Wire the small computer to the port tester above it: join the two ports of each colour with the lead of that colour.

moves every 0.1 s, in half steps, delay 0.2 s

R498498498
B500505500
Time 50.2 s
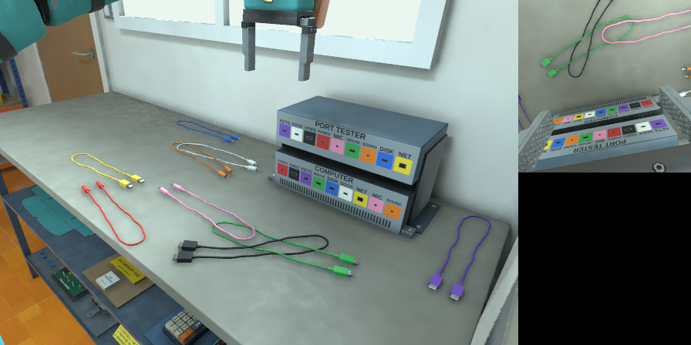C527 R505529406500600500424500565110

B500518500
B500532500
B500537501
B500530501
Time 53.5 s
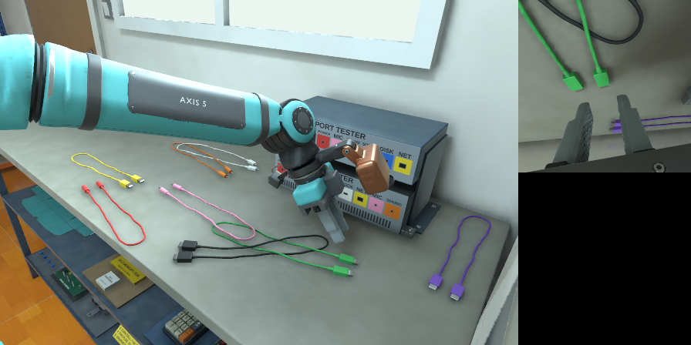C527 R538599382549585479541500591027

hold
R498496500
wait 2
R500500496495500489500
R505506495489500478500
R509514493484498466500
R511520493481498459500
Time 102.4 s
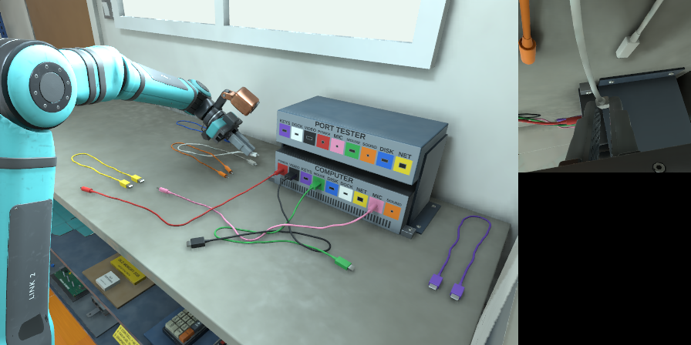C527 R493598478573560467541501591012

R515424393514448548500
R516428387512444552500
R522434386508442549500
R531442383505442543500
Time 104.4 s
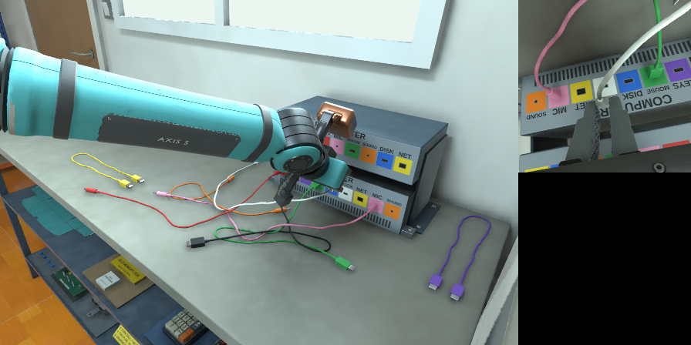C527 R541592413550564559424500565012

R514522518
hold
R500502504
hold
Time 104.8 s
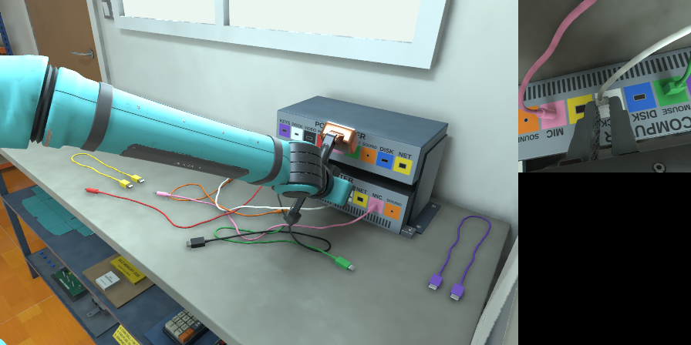C527 R545599417553559561424500565012

hold
hold
hold
hold
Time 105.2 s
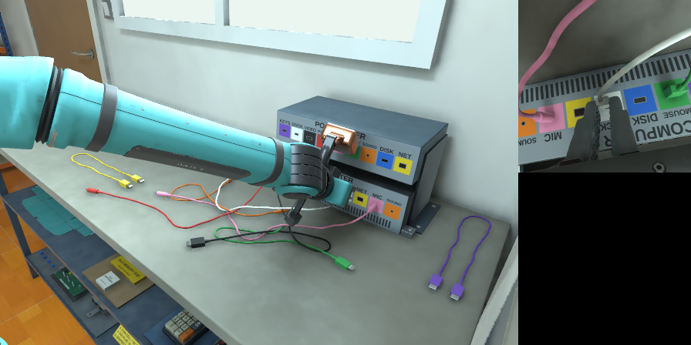C527 R545599418552559561424500565012

R496496501
hold
hold
hold
hold
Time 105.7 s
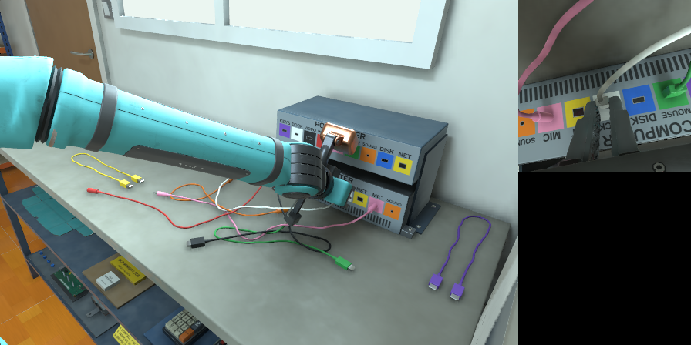C527 R545599418552559561424500565012

hold
R500498502
R501498506
R505498509
R509496511
R510496513
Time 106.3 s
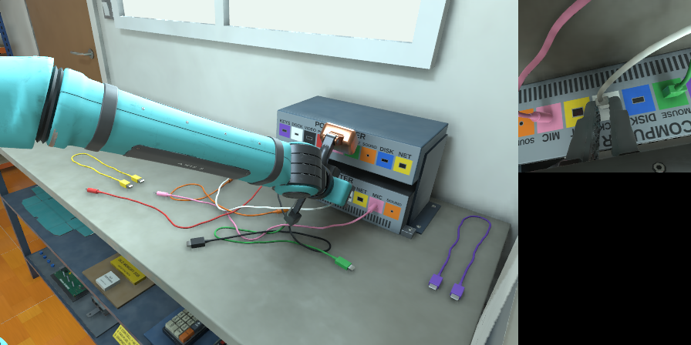C527 R545599418552559561424500565012

R509496511
hold
hold
hold
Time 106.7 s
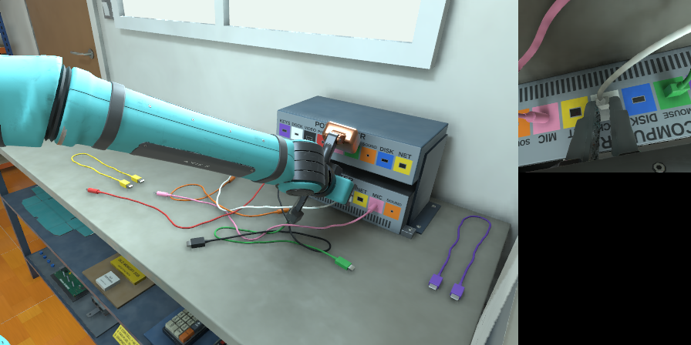C527 R546599420552560561424500565012

hold
R505496507
R507496509
R508496513
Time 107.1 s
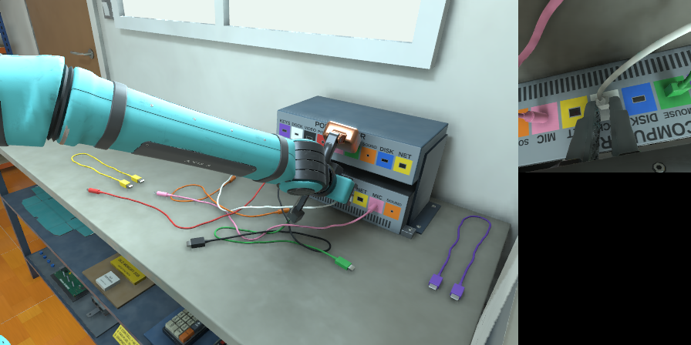C527 R546599420552560561424500565012

R510496513
hold
hold
R510498513
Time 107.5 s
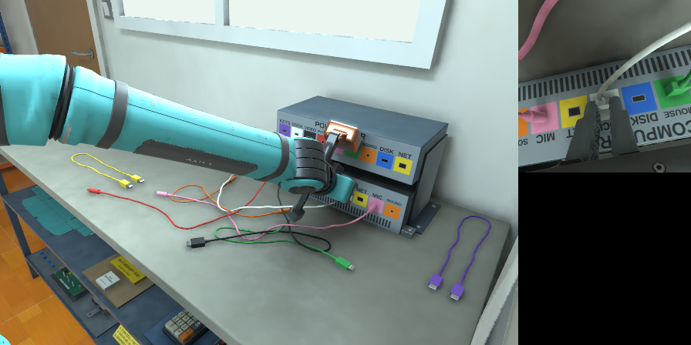C527 R547599420552561560424500565012

R509500511502500498500
R509500511
hold
hold
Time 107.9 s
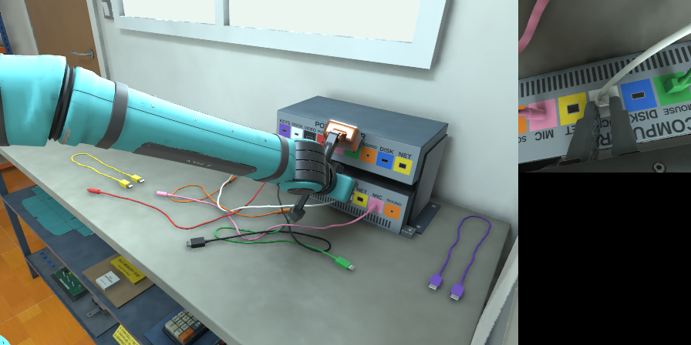C527 R547598421553558562424500565012

hold
R502508502
R498506500
R496506498
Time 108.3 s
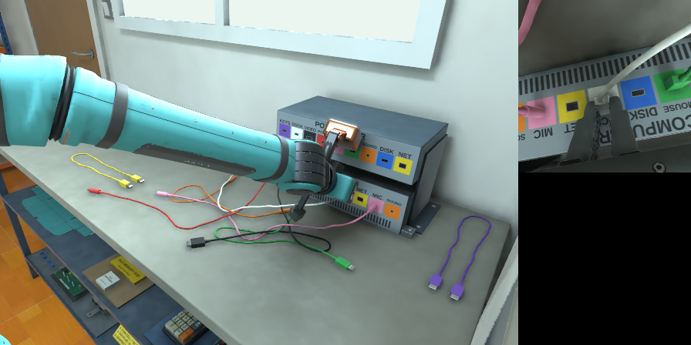C527 R548598421554557562424500565012

R495506495
R495506495
hold
hold
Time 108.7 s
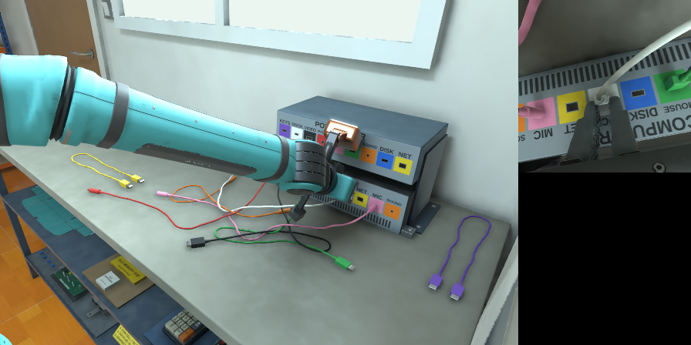C527 R547598421553558562424500565011

R496500498498500502500
R498498500500500500510
R498496500500500500505
R497498496
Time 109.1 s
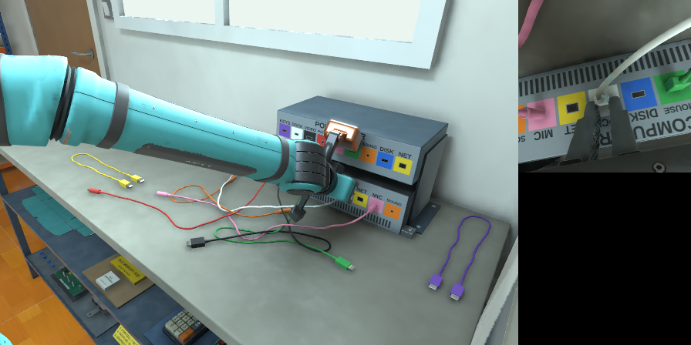C527 R547598421553558562424500565013

R480512479498500502500
R466526464
R466524466498500502500
hold
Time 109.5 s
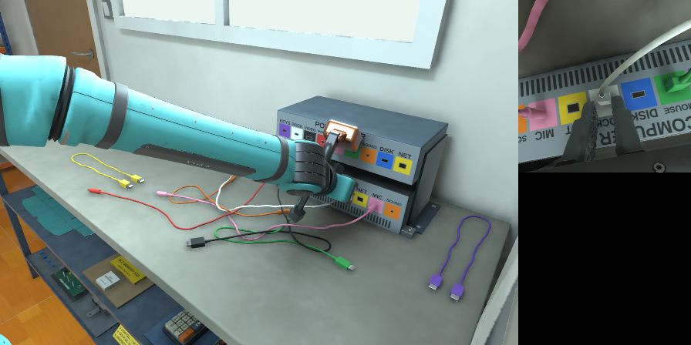C527 R546599420553558562424500565016

hold
hold
hold
R498498498500500500492
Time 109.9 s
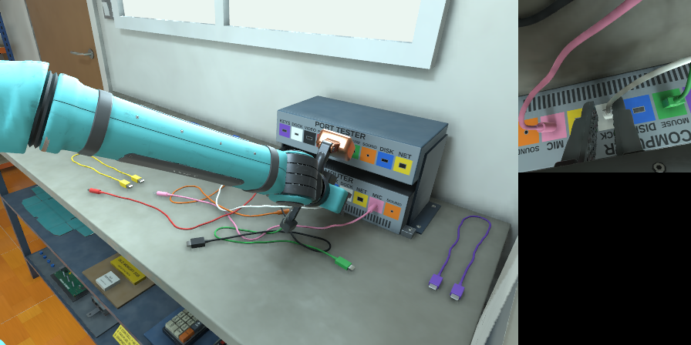C527 R543602416552559561424500565016

hold
hold
hold
hold
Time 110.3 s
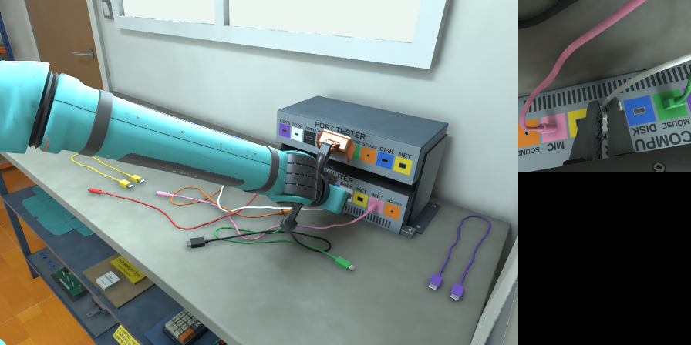C527 R543602416552559561424500565007

hold
R503498506
R510498513
R516498520
R518496520
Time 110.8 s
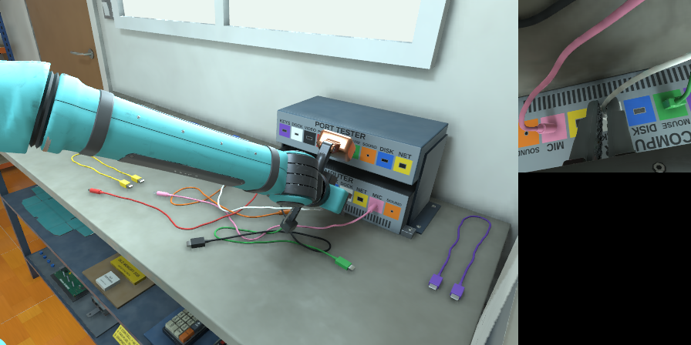C527 R544602417552559561424500565007

R518496520
hold
hold
hold
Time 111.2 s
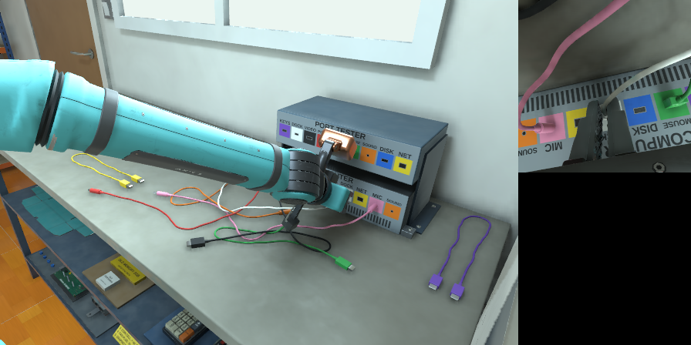C527 R544602417552560561424500565007

R509498511
R501498504
R498498500
R496498498
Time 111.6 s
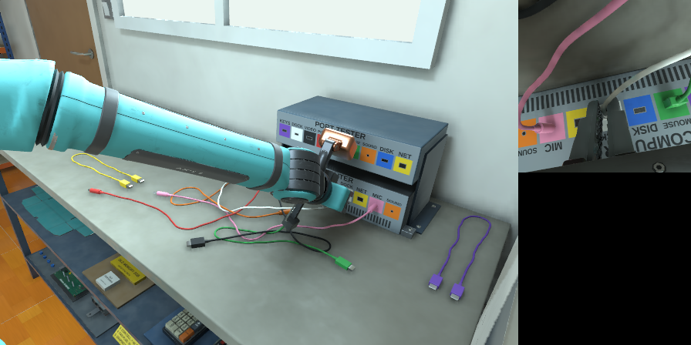C527 R544602417552560561424500565007

R496498498
hold
hold
R496496498500500500514
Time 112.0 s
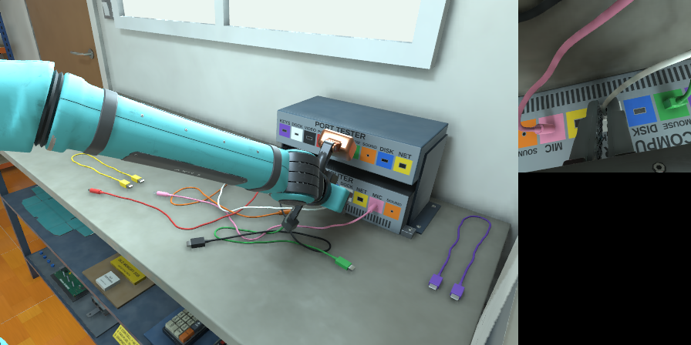C527 R544602417552559561424500565007

hold
hold
R498498500
R493484493
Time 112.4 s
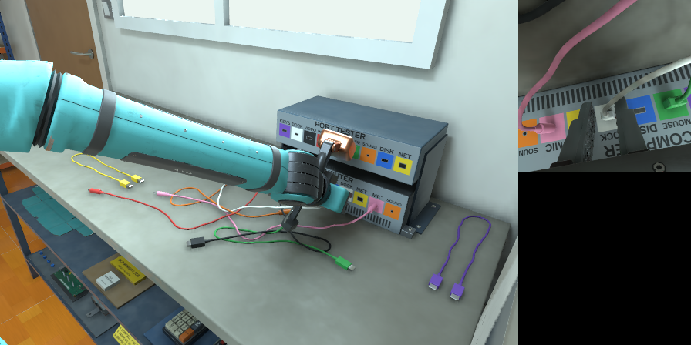C527 R543602417552559561424500565021

R480458483500502500500
R465438473498506502500
R453430474493512505500
R448444483489518509500
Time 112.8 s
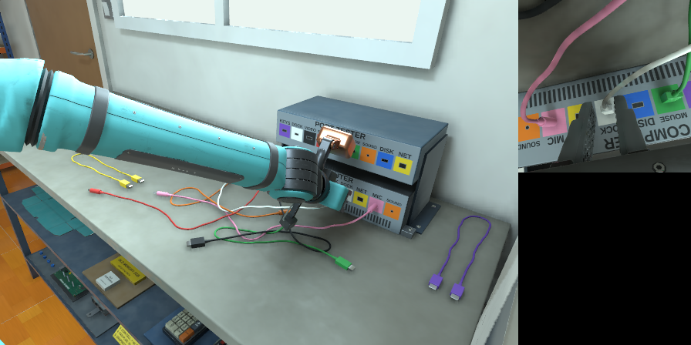C527 R541597415553560560425500566021

R450466496486522512500
R451484504486524514500
R448494510488526517500
R436498512486530518500
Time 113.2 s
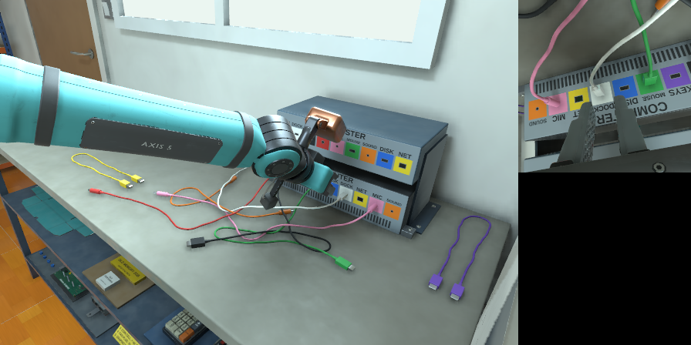C527 R533591413555567550432500574021

R424502515485534520500
R413506517485540522500
R408510523487548525500
R417522522489548523500
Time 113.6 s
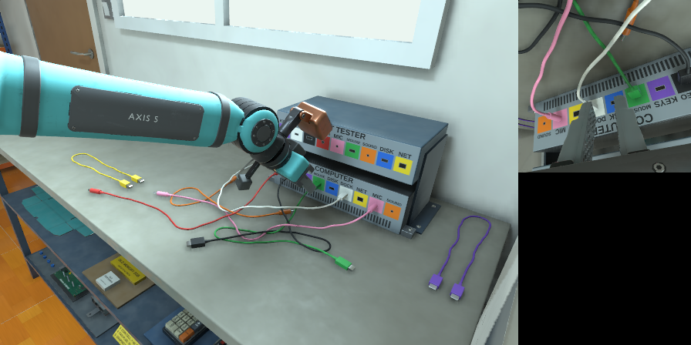C527 R521591416554577535447500585021

R437540520492540519500
R458544513494526513500
R479532505
R490514501
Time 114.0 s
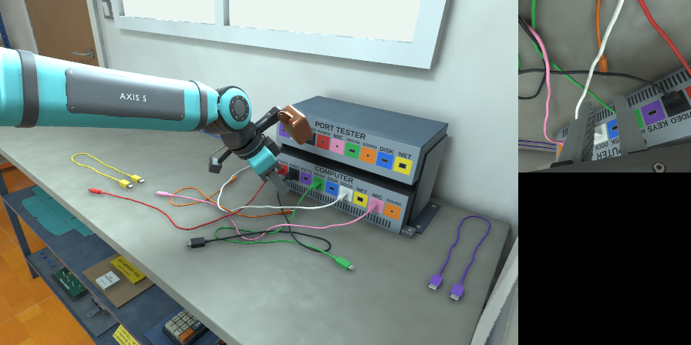C527 R510597419551584518468500595021

hold
hold
hold
hold
R485480506500510502500
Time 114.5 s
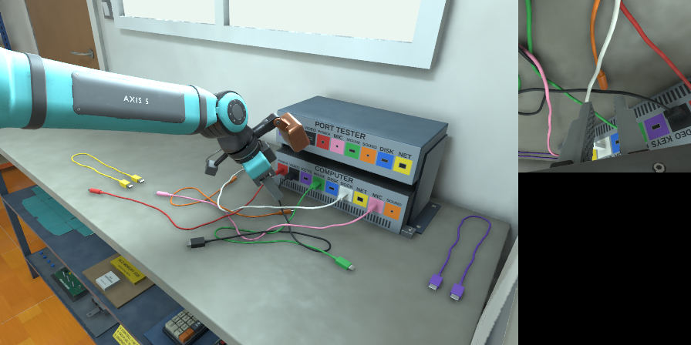C527 R509599419550585516470500595021

R470466516497522508500
R446462532496540514500
R426472543498554520500
R411482553499566522500
R400488558501572524500
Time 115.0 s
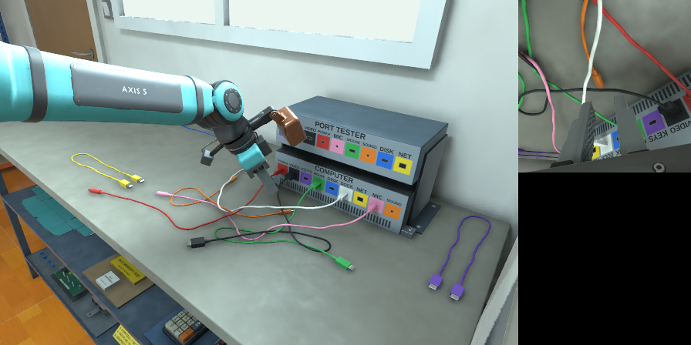C527 R503594422548587508483500599021

R392494559503574527500
R388498559505574527500
R388500557509574525500
R393498553511574524500
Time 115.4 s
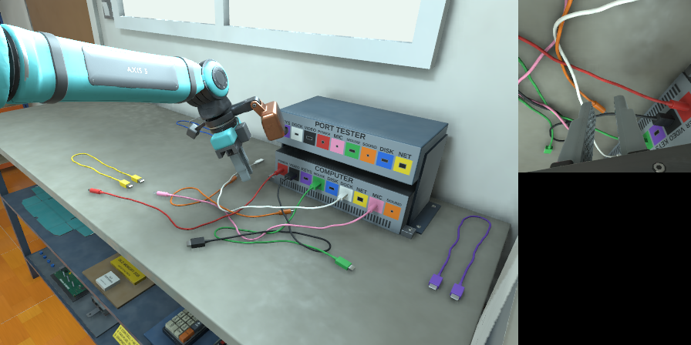C527 R487593432535593492524499597021

R401500548513572524500
R410502541513568522500
R430518532512556518500
R449530522511540511500
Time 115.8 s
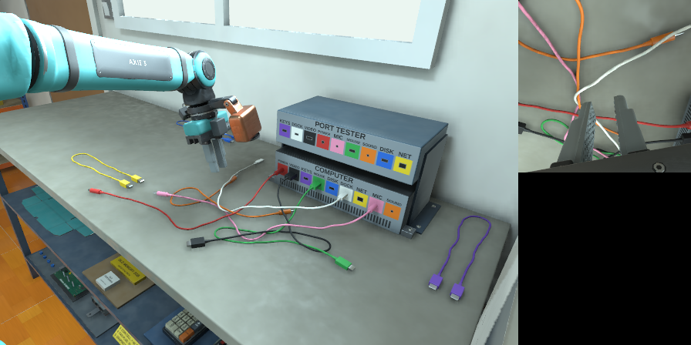C527 R469593441517598487565499576021

R470528510507522507500
R485516504503510504500
hold
hold
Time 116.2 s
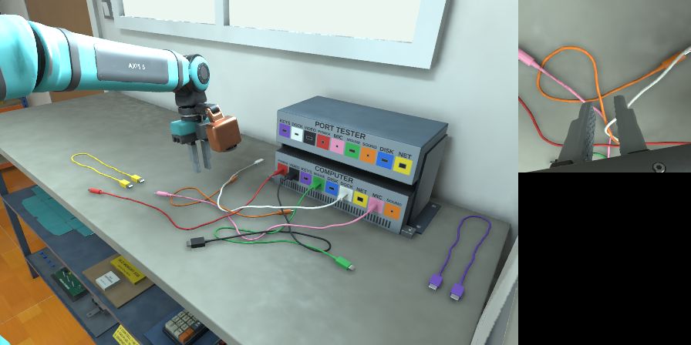C527 R462597444510599489577500564021

hold
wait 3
R500500496
hold
hold
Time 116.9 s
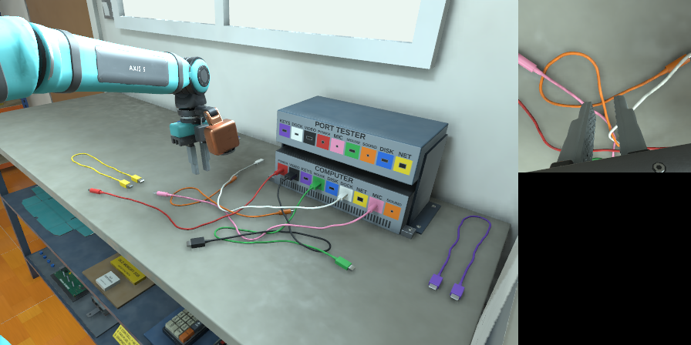C527 R462598444509599489577500563021

hold
R497522496500510500496
R491548495500518500500
R491566495500520500500
R492566497500514500500
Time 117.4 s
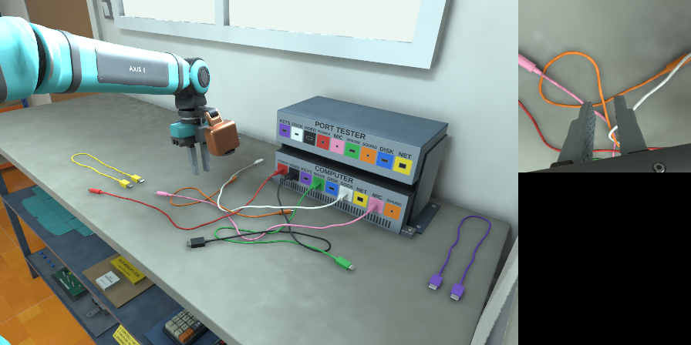C527 R462600444509599489579500561017

R496554498
R496540498
R498524498
R498510498
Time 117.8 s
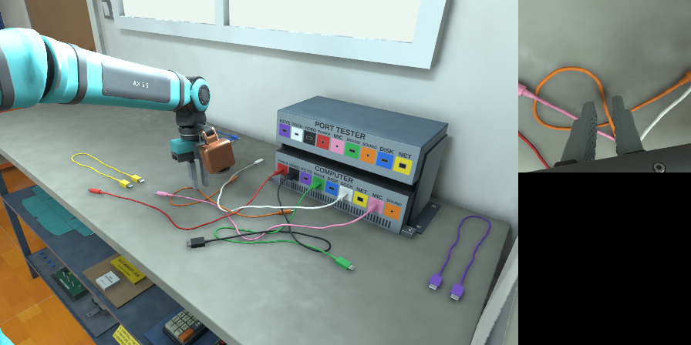C527 R461610444508599488583500555017

hold
hold
R500498498502500500483
hold
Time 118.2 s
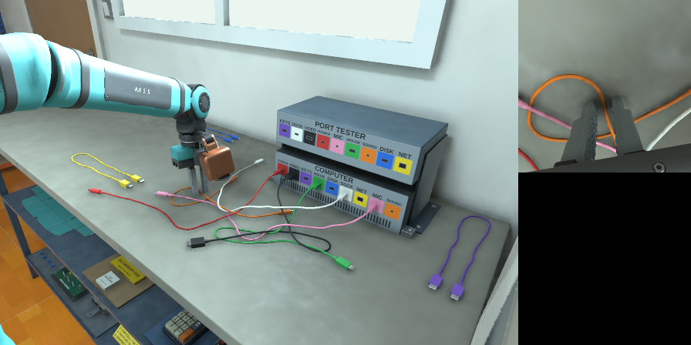C527 R461613444508599488584500555017

hold
hold
hold
hold
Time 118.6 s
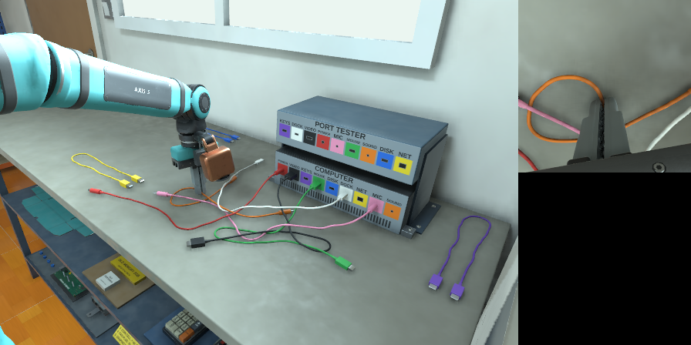C527 R461613444507599489584500555002

R484496514
R468494532
R451492552500498500500
R444492564
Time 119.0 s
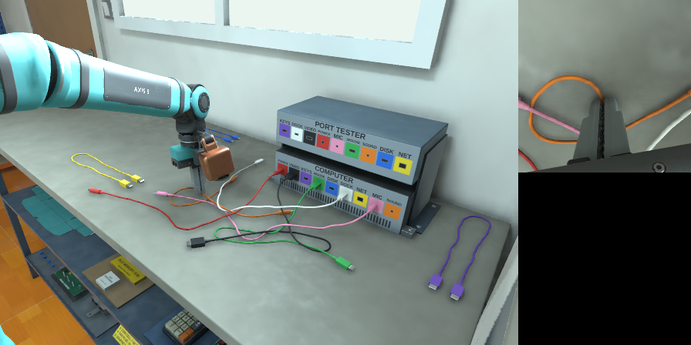C527 R458612447508599489584500555002

R439492569500496500500
R437492571
R435492570
R435494570500498500500
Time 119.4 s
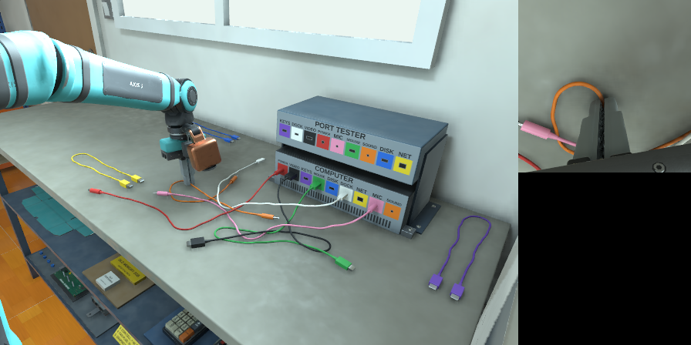C527 R449611456508599488583500556002

R435496570500496500500
R435496570
R435496570502496502500
R435496570
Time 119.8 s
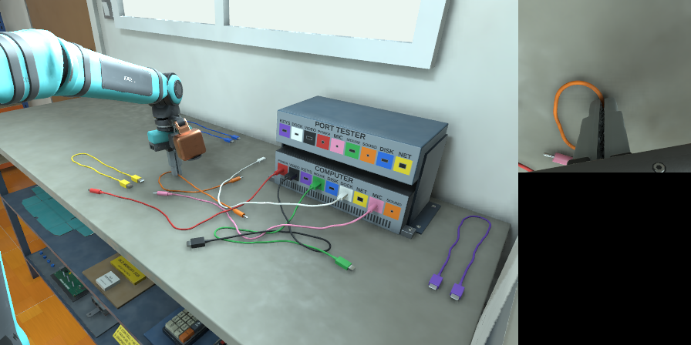C527 R438611468509599488582500558002

R437498571
R437500571502498500500
R437500571500496500500
R437500569
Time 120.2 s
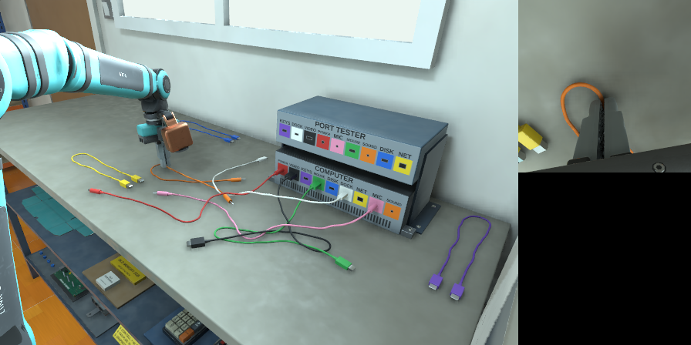C527 R428611480508599489581500559002

R435500570
R435500570502498502500
R437500571502496502500
R437500569
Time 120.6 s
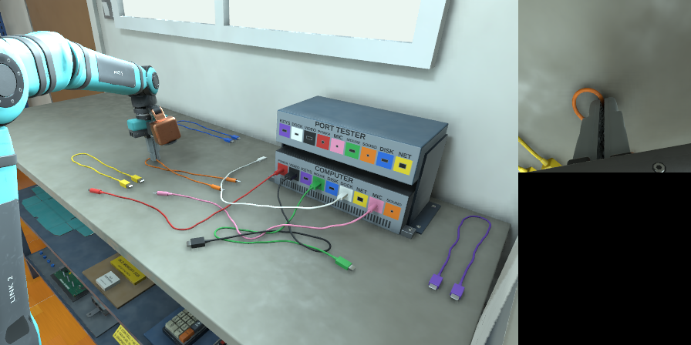C527 R417611492509599488580500560002

R442500563
R447502556500498500500
R458502545
R467500536502498500500
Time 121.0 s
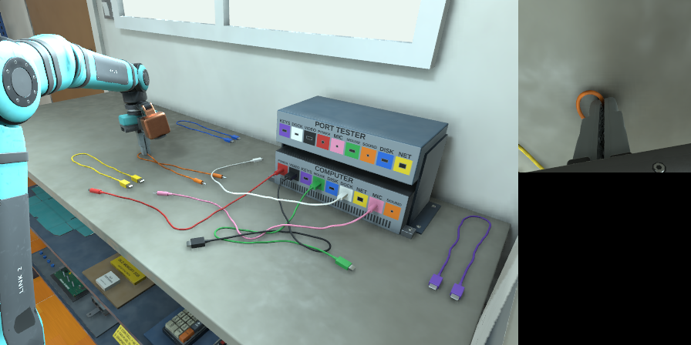C527 R407612503509599489579500561002

R479498522502498500500
hold
hold
hold
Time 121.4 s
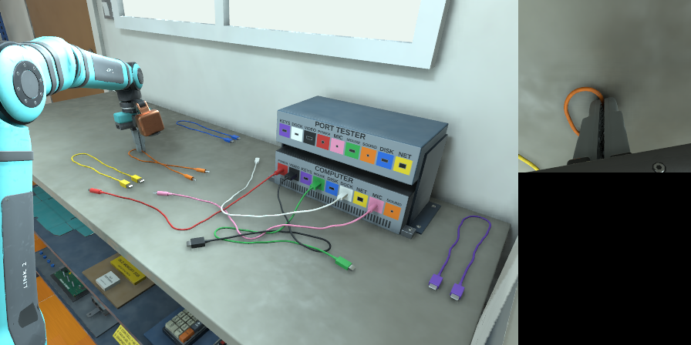C527 R402612508509599489578500562002

hold
R500498498500500500516
hold
hold
hold
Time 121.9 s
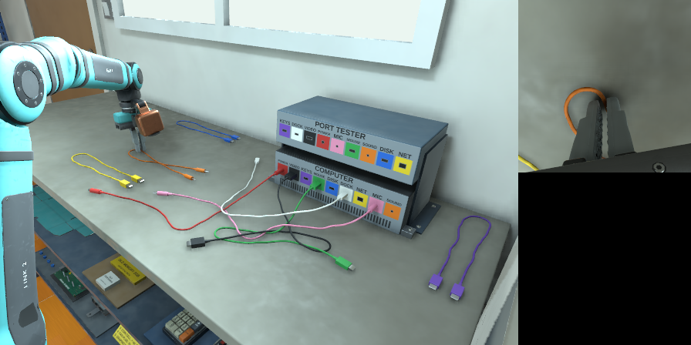C527 R402612508509599489578500562018

R501480494
R503450488498498500500
R522428468495496495500
R554422438487492490500
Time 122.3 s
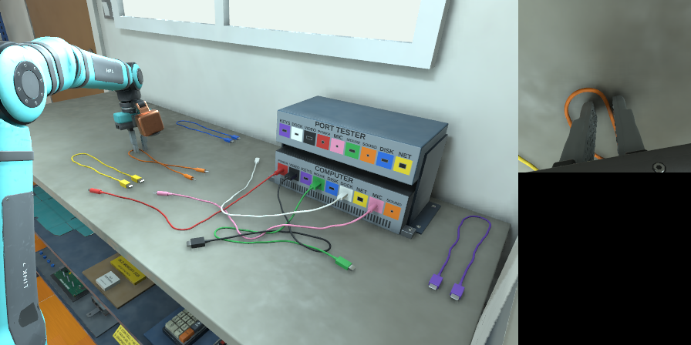C527 R402611508509599489578500562018

R588436408482488484503
R613452387476484479500
R624466378475482477500
R631472373475482475500
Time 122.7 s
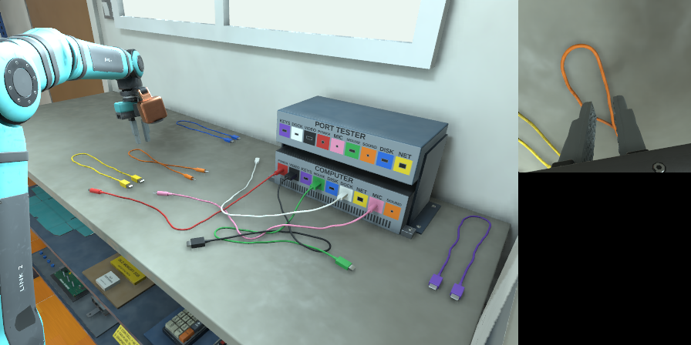C527 R412600498515597483575500566021

R631476373475482475500
R628478375477482475500
R610492393479484477500
R585514418484488482500
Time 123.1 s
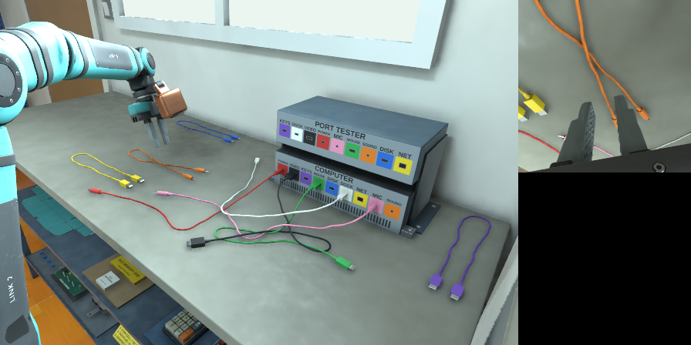C527 R433596478530591472568500574021

R553526446490492487500
R528522471
hold
hold
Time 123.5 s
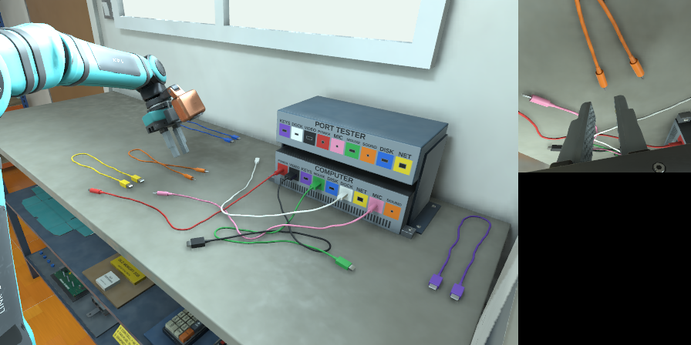C527 R447598466541585467563500578021

hold
hold
R503504494489500489500
R505512493479500475500
R507522491470500464500
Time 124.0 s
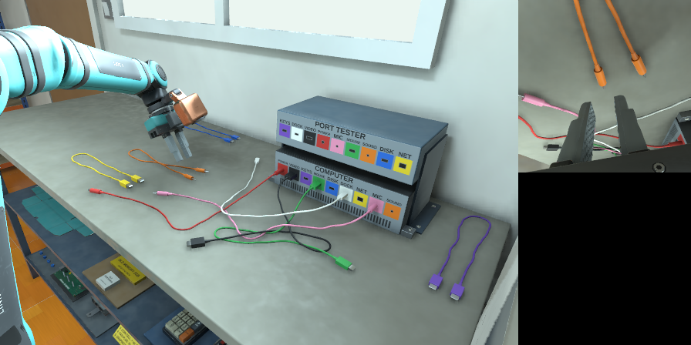C527 R447599465542585467562500578021

R507526491467500460500
R507536489470500464500
R505542493477500471500
R503544494
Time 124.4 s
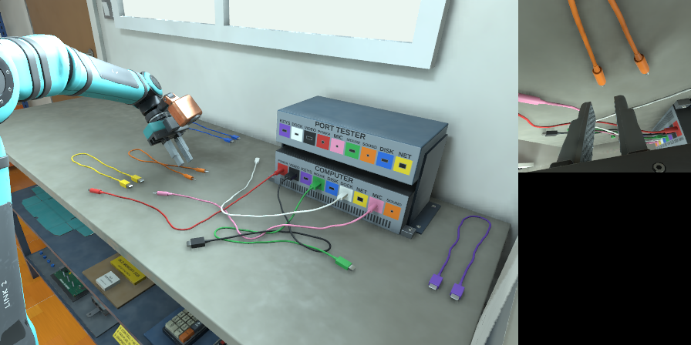C527 R449603464557569454563500578021

R501538494
R500524496498500498500
R500512496498500500478
R500502498
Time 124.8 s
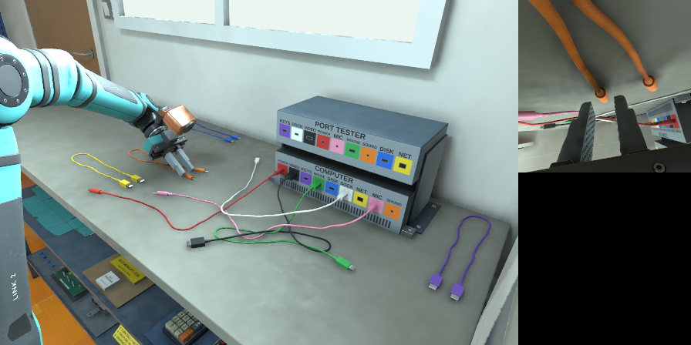C527 R449610463563559450562500578021

hold
hold
hold
R500488498
